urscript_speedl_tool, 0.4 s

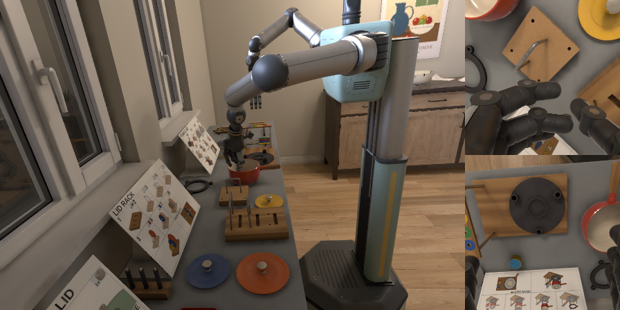R 103 310 1512, 0 100 0, -9 0 -100, 126, tips 0 -75 145, 23 74 147, 0 74 147, -23 74 147. L -43 468 1059, -14 96 23, 50 26 -83, 2, tips 0 38 145, 23 7 134, 0 18 119, -23 7 135. Base. Camera 686, -4 37 93, 99 11 0

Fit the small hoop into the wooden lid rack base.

speedl(in_tool([0.000, -0.001, 0.000, 0.00, 0.00, 0.00]), a=5) # right
rq_move(0) # right
set_thumb([0.000, 0.000, 0.000]) # right
set_index([0.000, 0.000, 0.000]) # right
set_middle([0.000, 0.000, 0.000]) # right
set_ring([0.000, 0.000, 0.000]) # right
speedl(in_tool([0.038, -0.097, 0.081, 0.05, 0.23, 0.63]), a=5) # left
rq_move(251) # left
set_thumb([0.000, 0.000, 0.000]) # left
set_index([0.000, 0.000, 0.000]) # left
set_middle([0.000, 0.000, 0.000]) # left
set_ring([0.000, 0.000, 0.000]) # left
set_base([0.000, 0.000, 0.000])
